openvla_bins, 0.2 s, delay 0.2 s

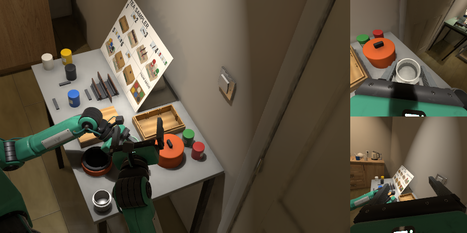R -99 28 1175, 1 -73 68, 96 -18 -21, 110. L -141 142 1562, 72 62 30, -36 71 -61, 65. Camera 1418, 9 -63 -78

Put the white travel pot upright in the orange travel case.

128 128 128 128 128 128 255 111 121 124 126 145 150 127
